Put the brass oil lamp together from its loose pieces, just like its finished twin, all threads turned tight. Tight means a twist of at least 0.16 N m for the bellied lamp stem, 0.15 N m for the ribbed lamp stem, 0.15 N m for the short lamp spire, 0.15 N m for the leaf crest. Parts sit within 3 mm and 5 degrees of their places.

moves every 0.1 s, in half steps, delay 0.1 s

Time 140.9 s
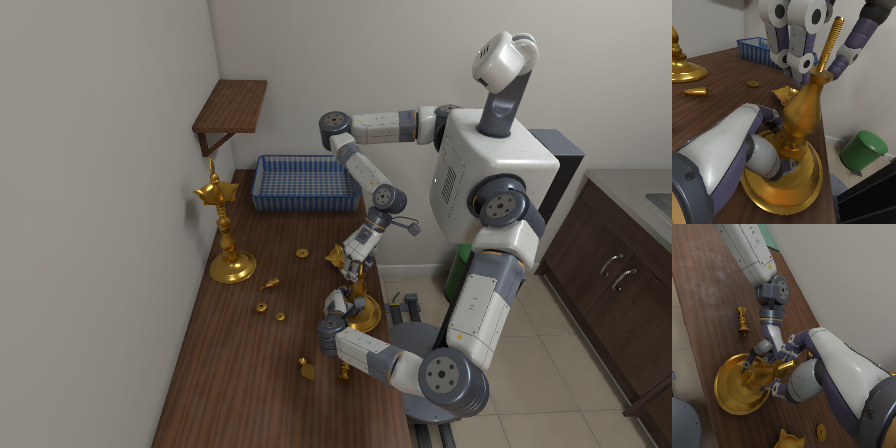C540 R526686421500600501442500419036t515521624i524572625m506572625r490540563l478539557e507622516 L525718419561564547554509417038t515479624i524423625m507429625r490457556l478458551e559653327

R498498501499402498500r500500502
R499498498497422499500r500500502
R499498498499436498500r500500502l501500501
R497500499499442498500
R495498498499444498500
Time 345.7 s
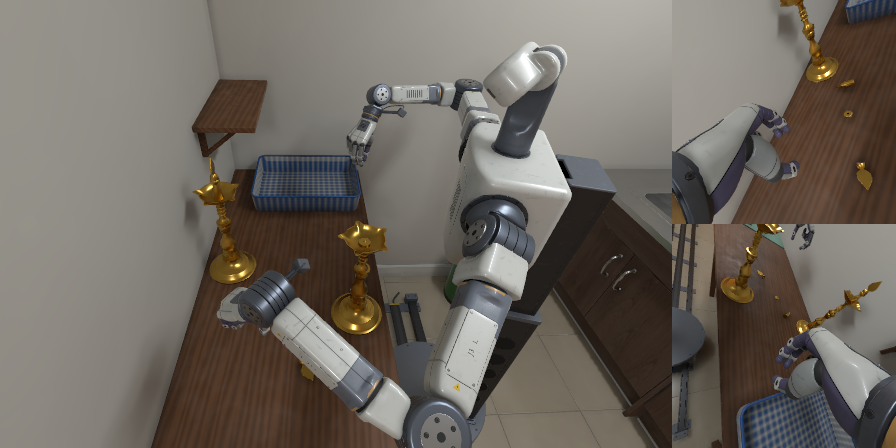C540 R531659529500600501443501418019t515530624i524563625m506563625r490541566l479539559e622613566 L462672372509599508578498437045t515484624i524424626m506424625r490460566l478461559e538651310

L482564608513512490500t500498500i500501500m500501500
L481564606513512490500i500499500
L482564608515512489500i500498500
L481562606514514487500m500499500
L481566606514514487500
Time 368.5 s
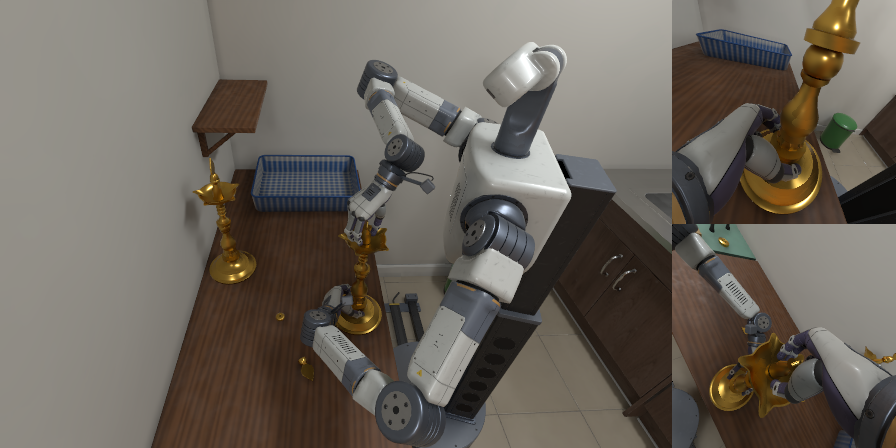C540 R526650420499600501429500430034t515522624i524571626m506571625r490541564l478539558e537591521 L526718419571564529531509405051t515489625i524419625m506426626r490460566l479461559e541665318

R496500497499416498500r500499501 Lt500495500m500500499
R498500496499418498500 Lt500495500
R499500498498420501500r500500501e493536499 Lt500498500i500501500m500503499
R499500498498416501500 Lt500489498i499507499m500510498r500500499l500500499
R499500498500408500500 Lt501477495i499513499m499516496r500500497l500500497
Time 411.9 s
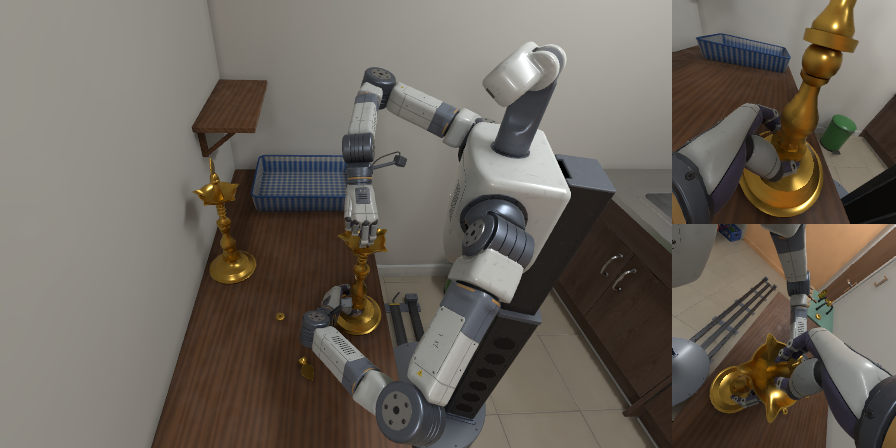C540 R526651418500600499511499401016t512530624i523561626m505560624r490543556l478542551e536596522 L525718419571563530530512405041t516482624i524423625m507430626r490457556l478458551e541666319

hold
R502500499
R502500499501504502500t514532487m501489495
R504500498500514500500
R504500498502522499500
R505500497502524499500
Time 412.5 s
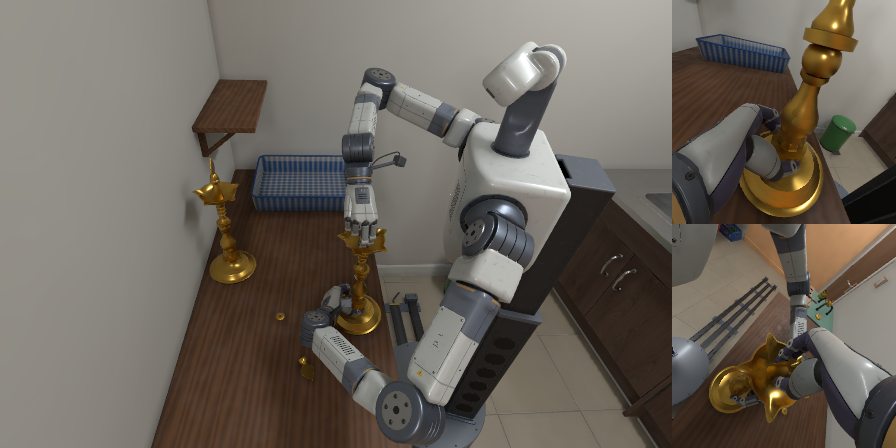C540 R525651418500600499505499400016t512530624i523561626m506560625r490543556l478542551e537593523 L525718419571563530529512405041t516482624i524423625m507430626r490457556l478458551e541666319

R506500499502524499500
R506500499500524500500 Lt507468491i498518496m498519492
R508500498500524500500e512462497
R508500498502524499500e511458490
R510500498502524499500
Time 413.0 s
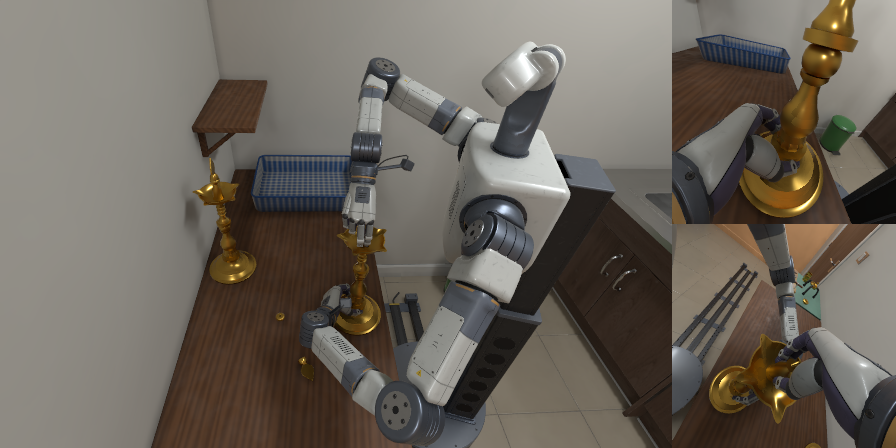C540 R525651419500600499484499401016t513530624i523561626m506560625r490543556l478542551e540585522 L525718419571563531529513405041t516482624i524423625m506430626r490457556l478458551e541666319

R510500498502524499500
R508500498500524500500
R508500498500522500500
R508500498502522499500
R510500498502524499500t515532486 L504500498
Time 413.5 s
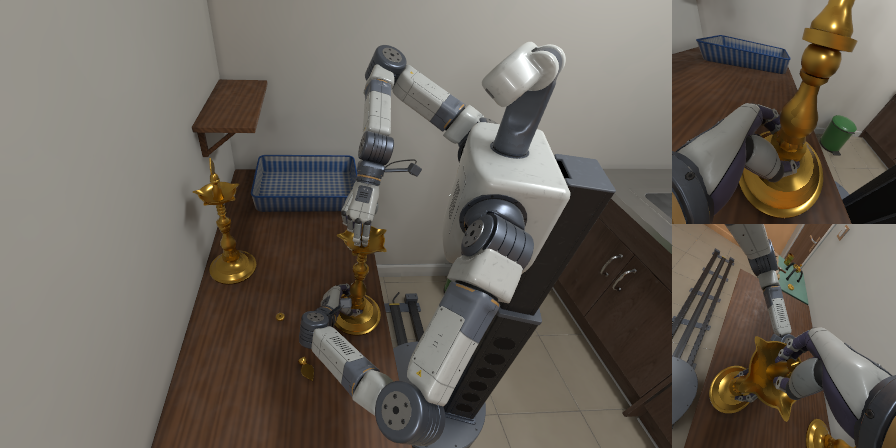C540 R525651419500600499465499406016t512530624i523561626m507560625r490543556l478542551e542578520 L525718419571563531530513405041t516482624i524423625m506430626r490457556l478458551e541666319

R510500498502522499500
R504498498500498500500 L502498499500500500500
hold
R502500499500496500500
Lt506468491
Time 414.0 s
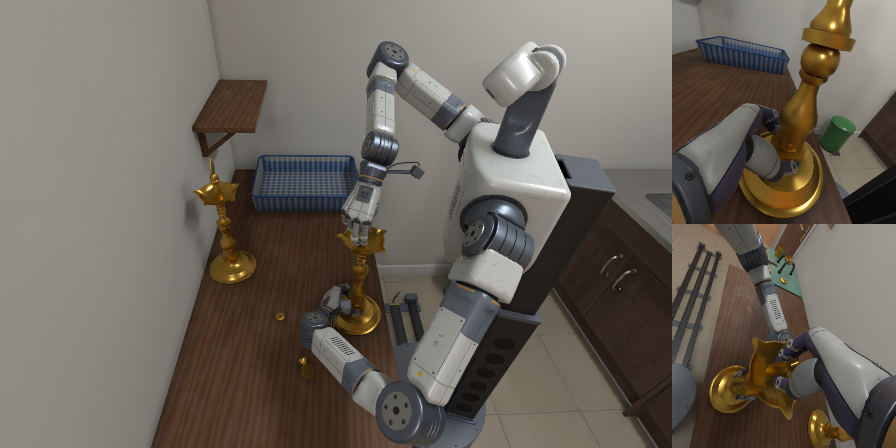C540 R525651419500600499460499408016t513530624i523561626m507560625r490543556l478542551e542577520 L525718419571563531529514405041t516482624i524423625m506430626r490457556l478458551e541666319

hold
R502500499500500500500
hold
hold
hold
hold
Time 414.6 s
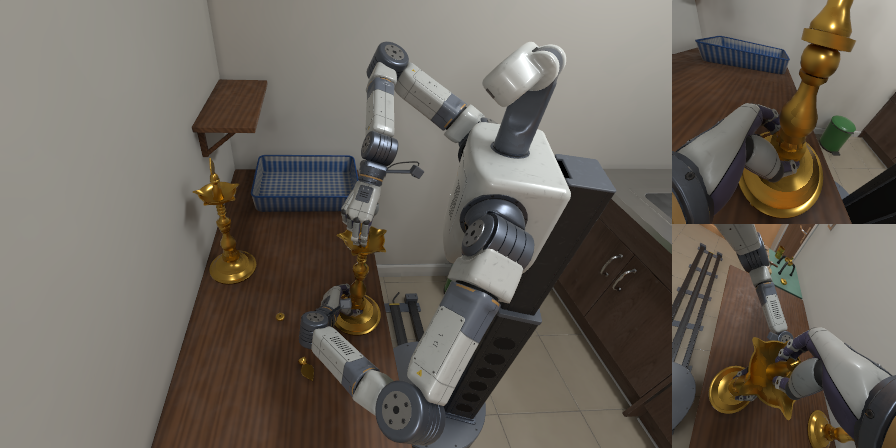C540 R525651419500600499460499408016t514530624i523561626m507560625r490543556l478542551e542577520 L525718419571563531529513405041t516482624i524422625m506430626r490457556l478458551e541666319

Rt508517495i499490497m499494497 Lt503484498i499509499m500510497
Rt499500500i500499500m500500501 Lt501500500i500501500m500501500
Rt500498500i500502500m500502500 Lt500502500i500498500m500498500
Rt501496500i499504500m501505500 L502500499t500504500i500496500m500495500
Rt502492499i500511499m500511499r500499502l500499501 Lt500509500i500490500m500484499r500501502l500501501
Rt503492499i500510499m500510500r500497503l501498505 Lt500510500i500489500m500485499r500504504l501503503
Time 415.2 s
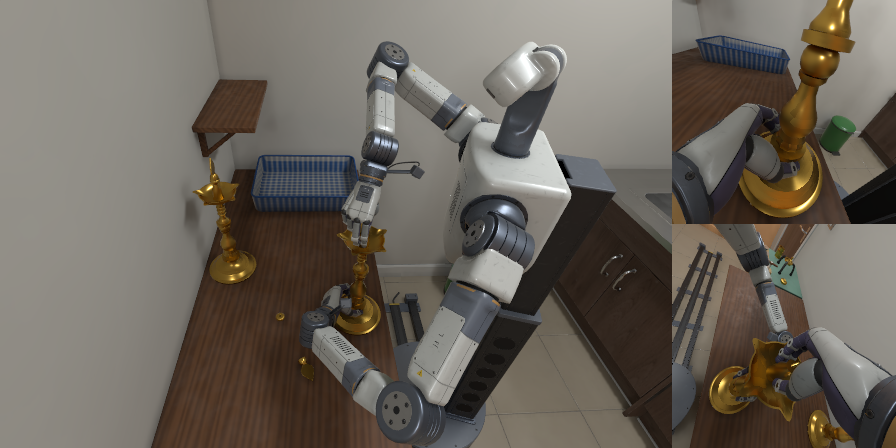C540 R525651418500600499460499409026t514524625i523566626m507565625r490543556l478542551e542577520 L525718419571563531529513405052t516487624i524417625m506424626r490457556l478458551e541666319

Rt502495500i500506500r500498506l500499503 Lt500506500i500495500m500490499r500501505l500501504
Rt501500500r500499504l501498506 Lt500501500i500502500m500498500r500501503l500501503
Rr500500503 Lr500499505l501501506
Rr500500502 Li500503500
R500498500i500500499r500500502l500500502
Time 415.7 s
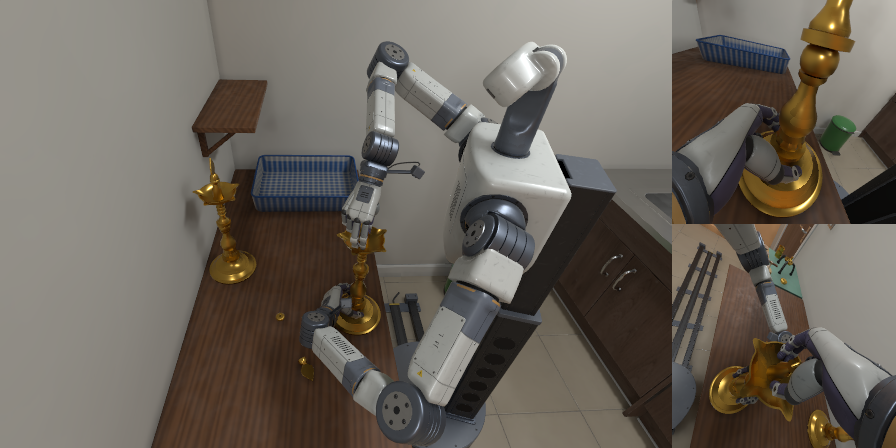C540 R525651419500600499460499409036t515521624i523572626m507572625r490540563l479539558e542577520 L525718419571563531529513405063t515492624i524414625m506414626r490459563l479461558e541666319

R502494499r500500502 Lr500500502
R502480499r500500502
R503464501r500500502 L497500499r500501501
R501446502 L492498497r500501501
R500432500 L482494495
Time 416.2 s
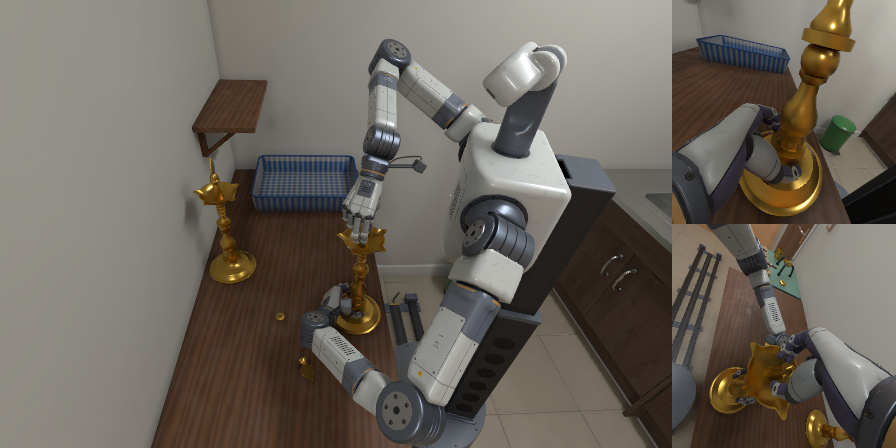C540 R526646419500600499460499409036t515521624i523572625m507572625r490540565l478539559e543576520 L525718419571563531529513405063t515492624i524415625m506414626r490459565l479461559e541666319

R501426511502502499500 L474488492
R501428530e535480532 L466482489
R501432559500502500500e550490558 L460472486
R504444589500504500500 L460460486
R505468610500506500500 L455458488498502505500
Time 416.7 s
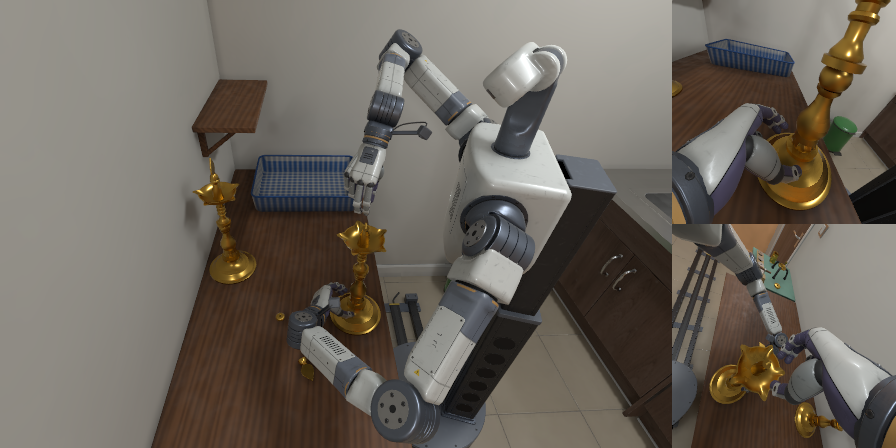C540 R526626430499600500457500409036t515521624i523572625m507572625r490540566l478539559e555572533 L516712416571563531530513405063t515492624i524415625m506414626r490460566l479461559e538663319

R506502621500506500500 L446464492496504515500
R505528624499506498500e579560593 L429476496492506530500
R504544622501506497500e587562585 L415492498487508544500
R507550623502506499500e593568576 L407504500485510553500
R507552623502506499500e598572567 L403510501484512560500
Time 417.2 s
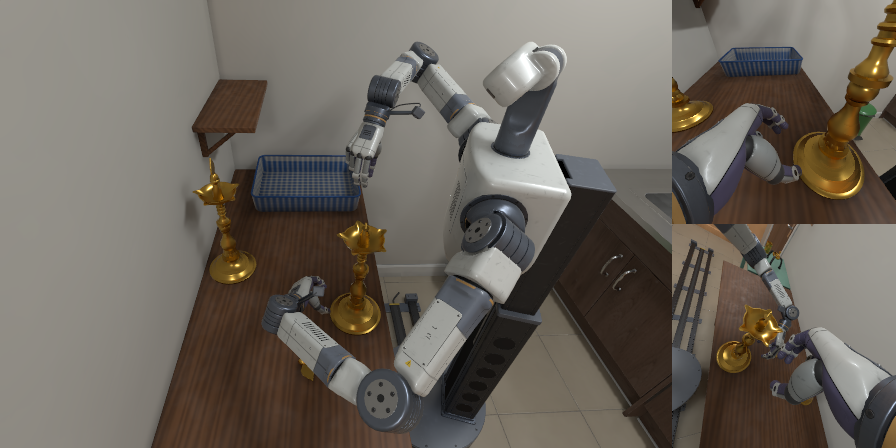C540 R528633462500600499452499412036t515521624i523572625m507572625r490540566l478539559e577588556 L495708414550584521520512403063t515492624i524415625m506414626r490460566l479461559e529659323

R507550623500506500500e604564553 L404512503484512560500
R507550623500506500500e605564541 L404514503484512560500
R505550624502506499500e600560530 L414520501483510554500
R504550622502504499500 L434528500487508544500
R504550622502504499500 L456534501493506528500
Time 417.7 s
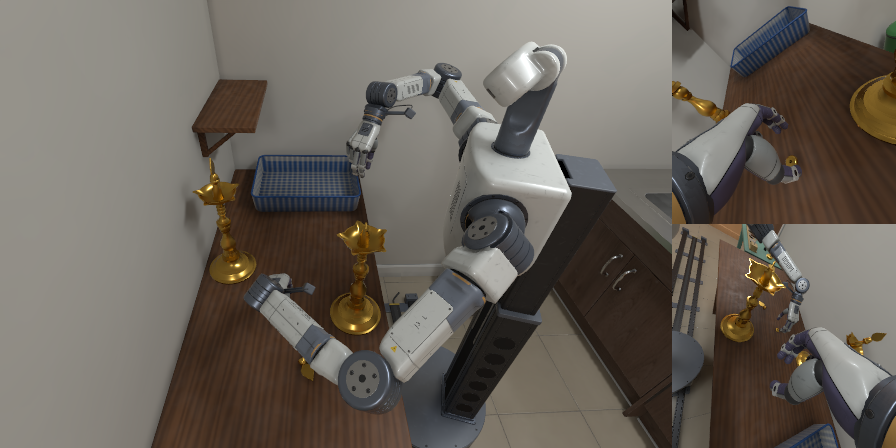C540 R529646494500600499448499415036t515521624i523572625m507572625r490540566l478539559e604604566 L471714414505600505505505400063t515492624i524415625m506414626r490460566l479461559e523656329

R506550621502506499500 L479536503498502514500
R506548621502506499500 L494530501
R505546615501506502500 L500518500
R504540598501504502500 L500508500
R504528569
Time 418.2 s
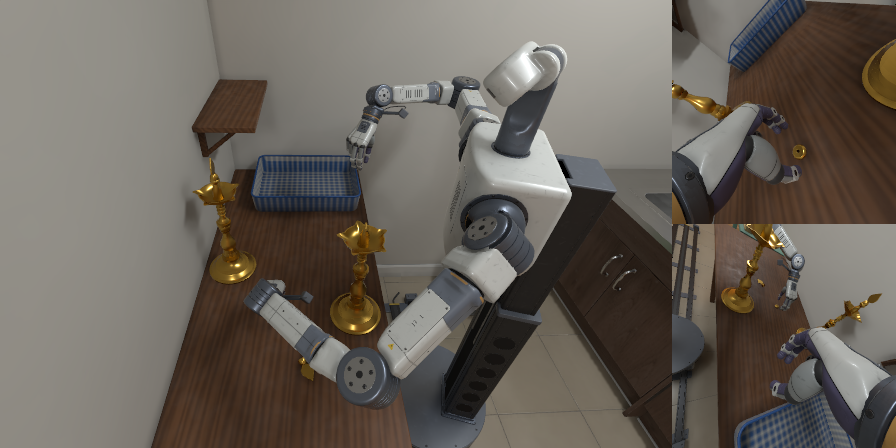C540 R531658524500600499444499417036t515521624i523572625m507572625r490540566l478539559e621612566 L468720414499600504504504400063t515492624i524415625m506414626r490460566l479461559e523659331

R500514538502502499500
R500506513
hold
hold
hold
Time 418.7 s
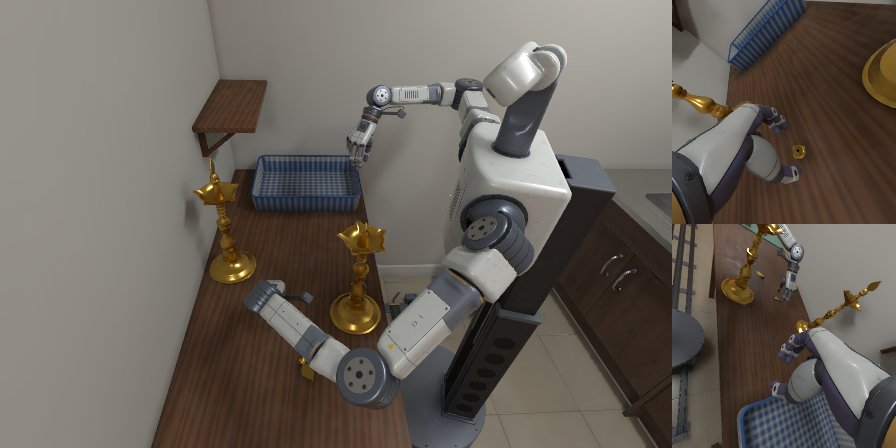C540 R531660529500600500443500418036t515521624i523572625m507572625r490540566l478539559e622613566 L468720414499600504504504400063t515492624i524415625m506414626r490460566l479461559e523659331

hold
R498500501 Lt500495500i500506500m500505500
hold
R500500500 Lt500495500i500505500m500505500
Lt500496500i500505500m500505500
Lt500496500m500505500
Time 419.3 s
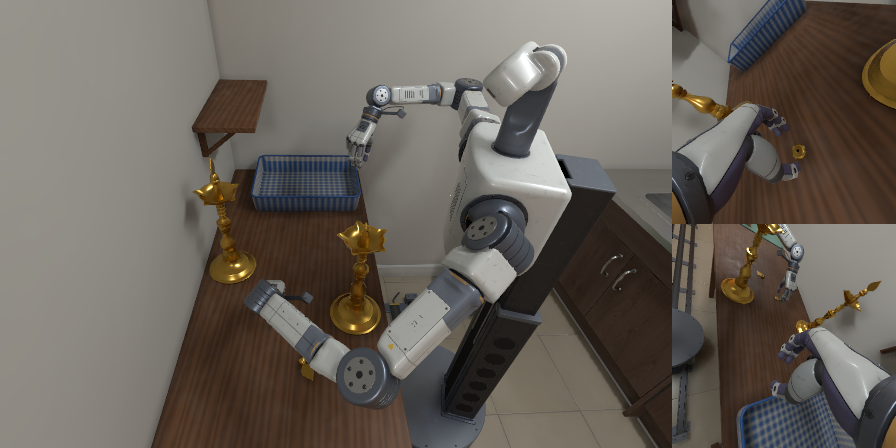C540 R531660529500600500443500418036t515521624i523572625m507572625r490540566l478539559e622613566 L468720414499600504504504400052t516487624i524420625m506420626r490460566l479461559e523659331

Lt499496500
Lt500497500m500502499
Lt500488498i500506499m500506498r500500498l500499499
Lt500497500i500502500m500502500r499500500l500499500
Lt500501500i500499500m500499500
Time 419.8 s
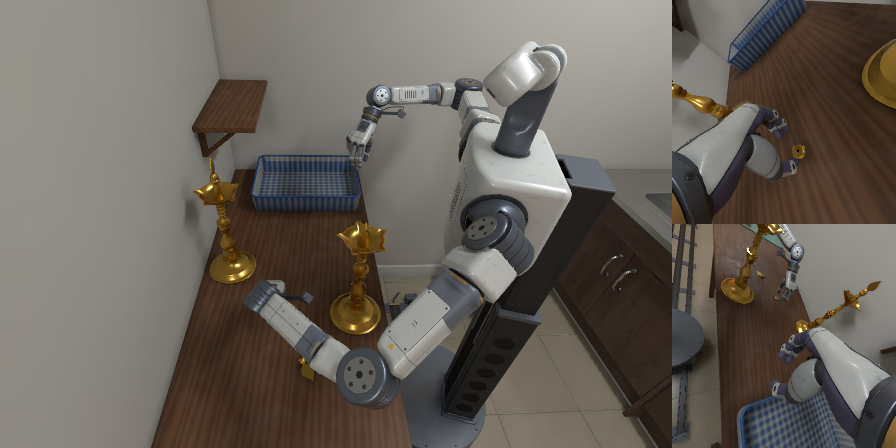C540 R531660529500600500443500418036t515521624i523572625m507572625r490540566l478539559e622613566 L468720414499600504504504400035t515477623i524427625m506427624r490460565l479461559e523659331

Li500497501m500497501r500500501l500500501
hold
hold
L502502499498500501500
L502506499497500499500
L504510498496500500500
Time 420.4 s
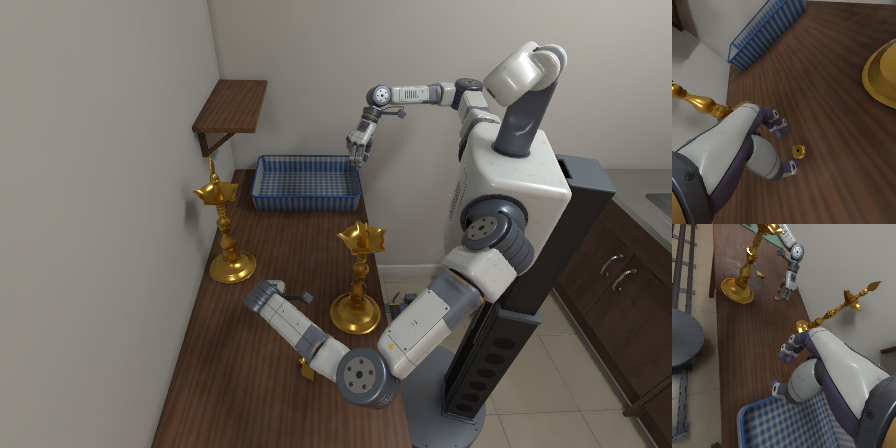C540 R531660529500600500443500418036t515521624i523572625m507572625r490540566l478539559e622613566 L468720414499600504504504400043t515482624i524424626m506424625r490460566l479461560e523659331

L504512498496500500500
L503512496
L501512497497500499500
L502512499
L500512500
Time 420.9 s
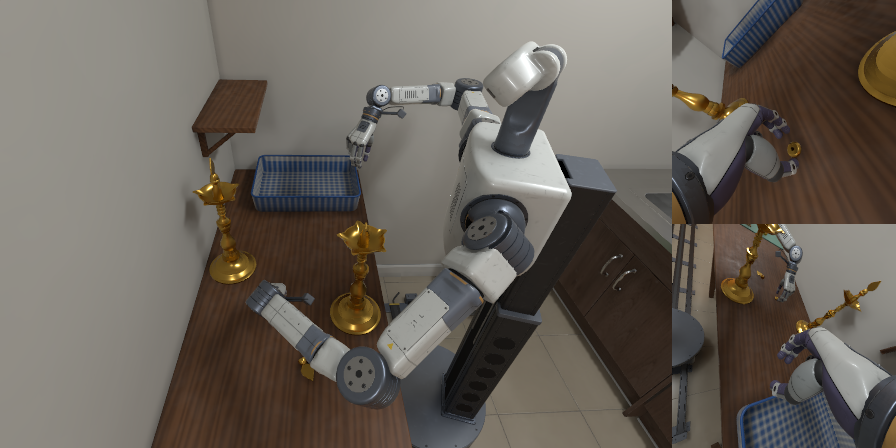C540 R531660529500600500443500418036t515521624i523572625m507572625r490540566l478539559e622613566 L469723413500600501504501400043t515482624i524424626m506424625r490460566l479461560e523659332

L502512499
L500510500497498499500
L500510500
L500512500500500500500
L500512500
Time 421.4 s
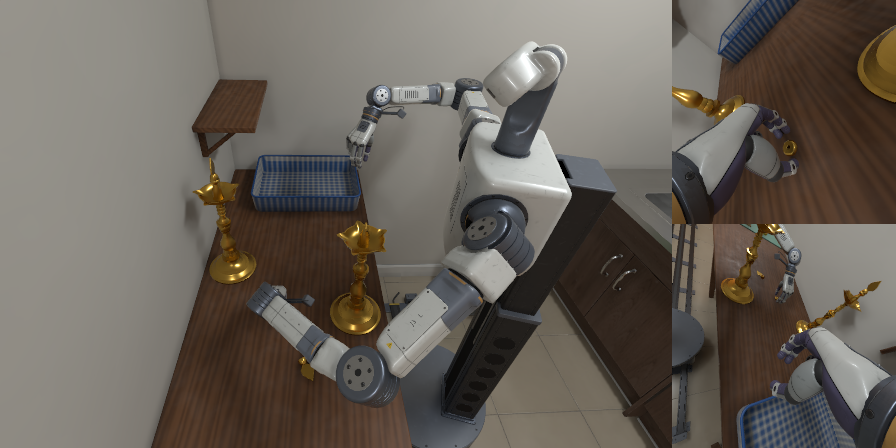C540 R531660529500600500443500418036t515521624i523572625m507572625r490540566l478539559e622613566 L469726413500600499505499400043t515482624i524424626m506424625r490460566l479461560e523661333

L500506500
hold
hold
Lt500495500i500505500m500505500
hold
Lt500495500i500506500m500505500
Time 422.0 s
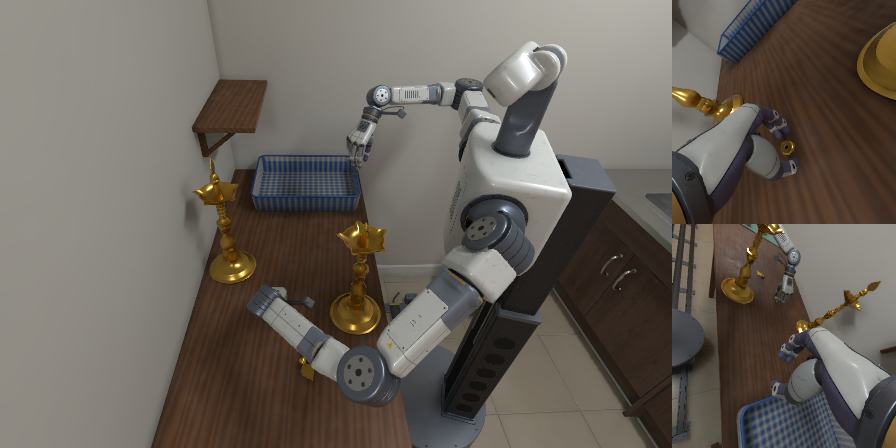C540 R531660529500600500443500418036t515521624i523572625m507572625r490540566l478539559e622613566 L469727413500600500505500400037t515479624i524427626m506428625r490460566l479461560e523661333

Lt500496500i500506500m500505500
Lt500497500i500506500m500505500
Lt500497500i500507499m500505500
Lt500497500i500507499m500505500
Lt500496500i500506500m500505500
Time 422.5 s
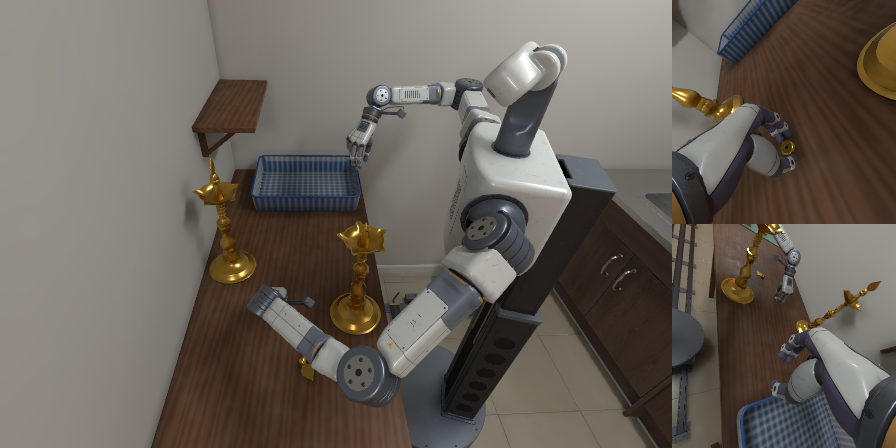C540 R531660529500600500443500418036t515521624i523572625m507572625r490540566l478539559e622613566 L469727413500600500505500400024t515474624i524435625m506435625r490460566l479461560e523661333

Li500504500m500505500
Lt499500500i499500500m500501500
Lt500495499i499501499m500502499r500500499l500500499
Lt500490498i499503499m500503498r500500497l500500497
Lt501488497i500505499m500504498l501500497
Lm500505498r500500497
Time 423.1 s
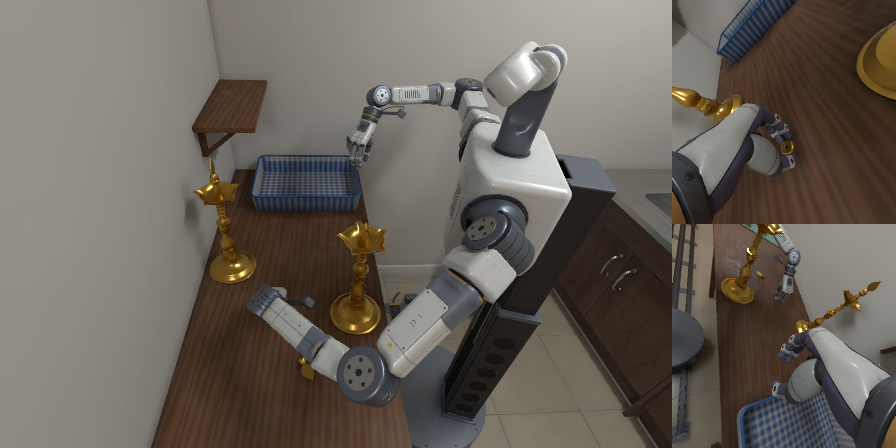C540 R531660529500600500443500418036t515521624i523572625m507572625r490540566l478539559e622613566 L469727413500600500505500400021t515473624i523437625m506437625r490460564l479461557e523661333

Lt501488497i500506498m500506498r500500497l501499498
Lm500507498l501500498
Lr500500497l500500498
L500500500i499505499r500500497l500500498
L500492500
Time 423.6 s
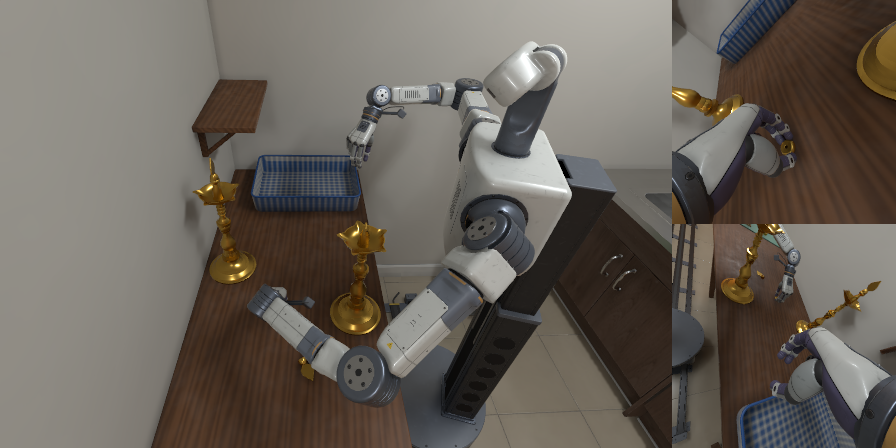C540 R531660529500600500443500418036t515521624i523572625m507572625r490540566l478539559e622613566 L469727413500600500505500400020t515473624i524438625m506437625r490460560l479460554e523661333

L500476500t501489498i499504499m500506498r500499497l500499498
L503452501500504500500t500492498i499503499m500505498l500499498
L508426503500508500500e489466481
L519404502500516500500r499499499l500499499e486458476
L530386503500524500500t501491498r499498499e485456478
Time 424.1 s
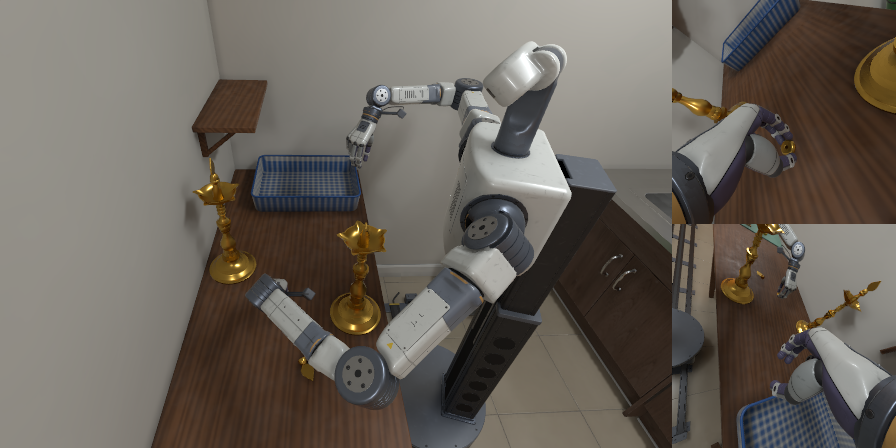C540 R531660529500600500443500418036t515521624i523572625m507572625r490540566l478539559e622613566 L471713414500600500499500400020t515473624i524438625m506437626r490459557l478459552e521655329

L537378504500530500500t501490498i499504499e485456483
L539374504500532500500t501489498i499505499m500506498e483456488
L540374505499532498500t501488497e479456497
L540370505499534498500e477456502
L540370505499534498500m499507497e474458510
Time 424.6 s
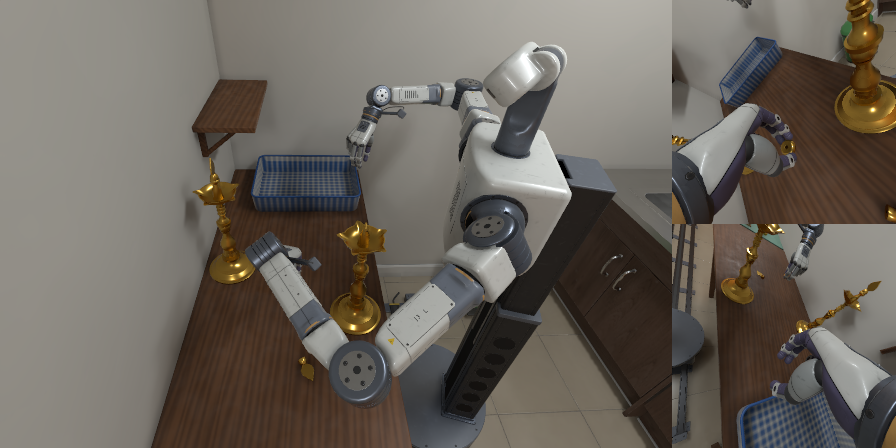C540 R531660529500600500443500418036t515521624i523572625m507572625r490540566l478539559e622613566 L481680415499600500471499404020t515472624i524438626m507437626r490458556l478458551e517643326

L542370505499534498500i499505498e472458515
L540370505501534497500e470456521
L540372505501534497500e468452526
L540370505499534498500e466446531
L545376507499534498500
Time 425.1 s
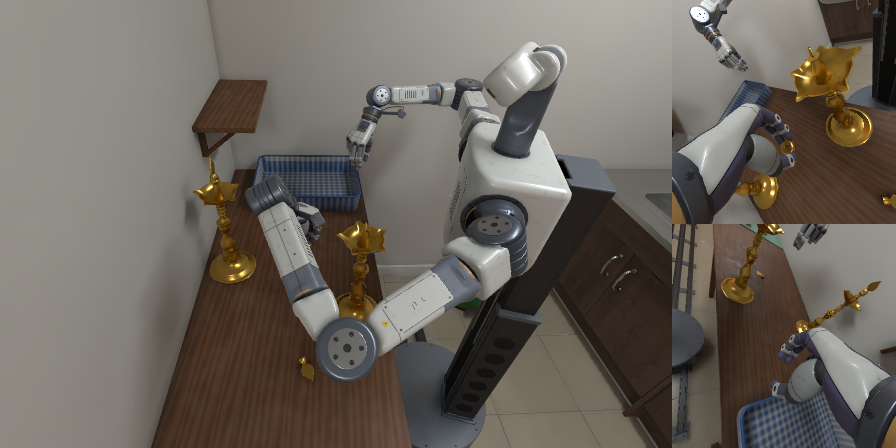C540 R531660529500600500443500418036t515521624i523572625m507572625r490540566l478539559e622613566 L492647416499600500444500417020t515472624i524438625m506437626r490458556l478458551e509631332

L554394508500532500500
L573416510500532500500
L600450510499534498500
L613482511499532498500
L609502511499528498500
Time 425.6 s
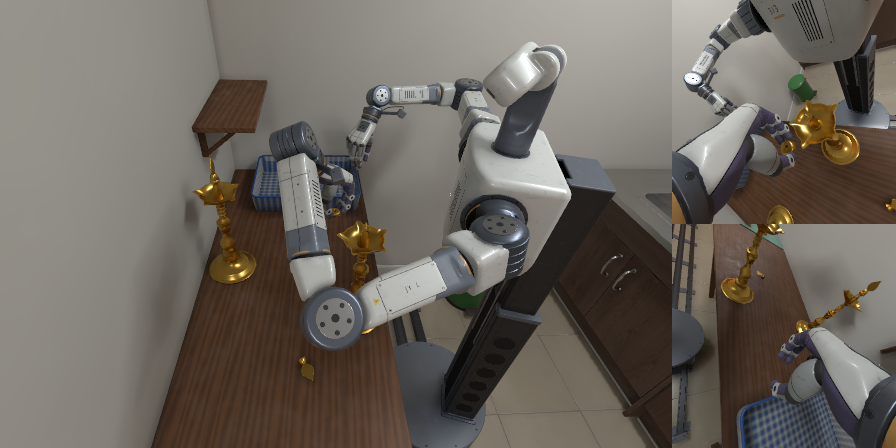C540 R531660529500600500443500418036t515521624i523572625m507572625r490540566l478539559e622613566 L513629418499600500422499437020t515472624i524438625m506437625r490458556l478458551e504624339

L588514509501522497500e497506508
L554524506501512497500e502510499
L523526502e504514498
L505520502499502498500t501490498m500506498
L500512500t500492498i500503499m500505498
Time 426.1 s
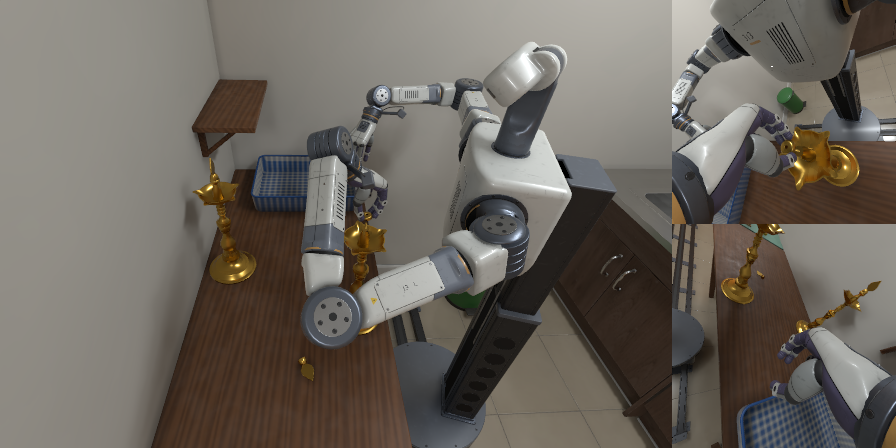C540 R531660529500600500443500418036t515521624i523572625m507572625r490540566l478539559e622613566 L526633419500600499416499446020t515472624i524438625m506437626r490458556l478458551e504627340

hold
hold
hold
hold
hold
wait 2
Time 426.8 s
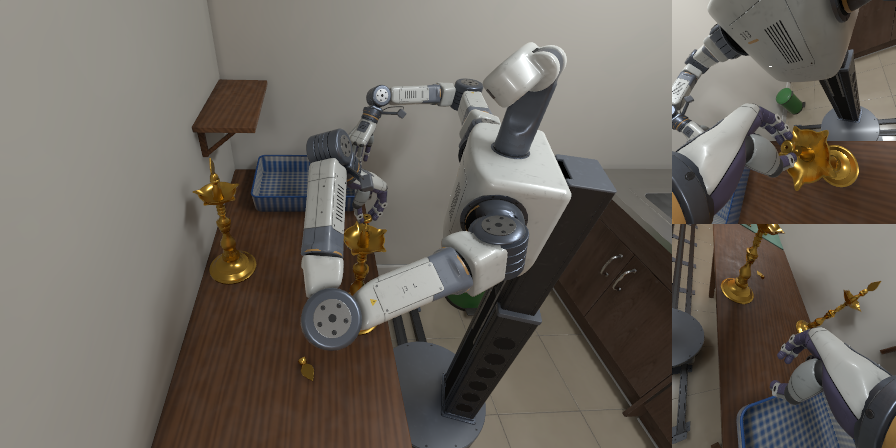C540 R531660529500600500443500418036t515521624i523572625m507572625r490540566l478539559e622613566 L526634419500600499416500446020t515473624i524438625m506437626r490458556l478458551e504627340

hold
L499504503
L499508503
L498510501
L500510500
L500512500
L500500500
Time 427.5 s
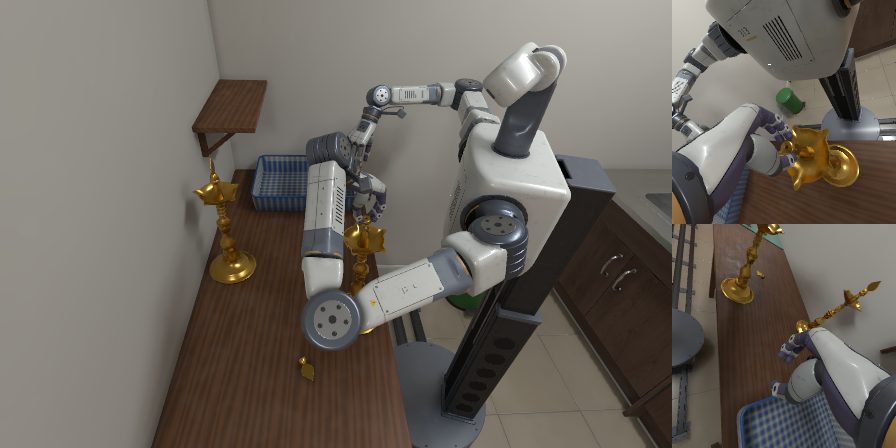C540 R531660529500600500443500418036t515521624i523572625m507572625r490540566l478539559e622613566 L526636420500600500416500446020t515473624i524438625m506438625r490458556l478458551e504628340

Lt502489497
hold
hold
Lt500491498i499504499m500506498
hold
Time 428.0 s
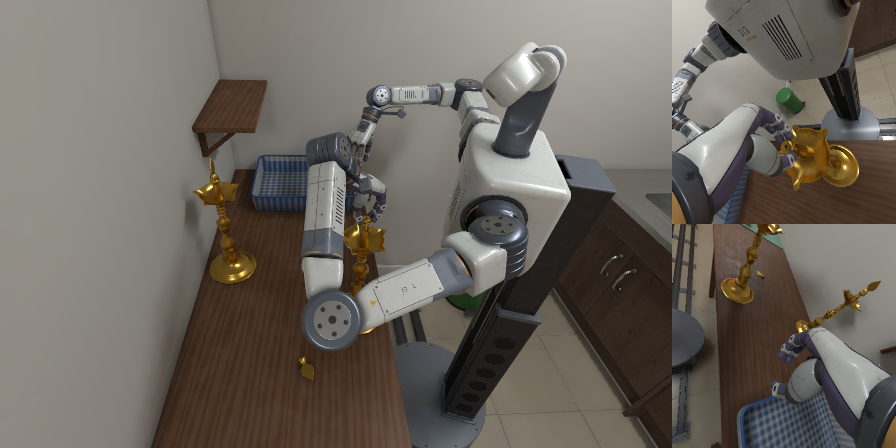C540 R531660529500600500443500418036t515521624i523572625m507572625r490540566l478539559e622613566 L526636420500600499416500446020t516472624i524437625m506437625r490458556l478458551e504628340

Lt500492498m500505498
L500502500
L500504500i499503499
L500506500
L500510500
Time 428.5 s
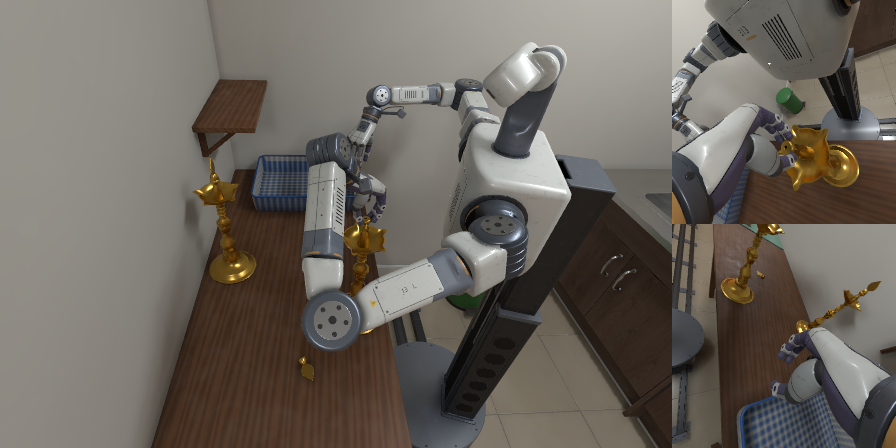C540 R531660529500600500443500418036t515521624i523572625m507572625r490540566l478539559e622613566 L526636419500600499416500446020t516473624i524438625m506437625r490458556l478458551e504629340

L500512500
L500496500
Lt499492498
L499494503
hold
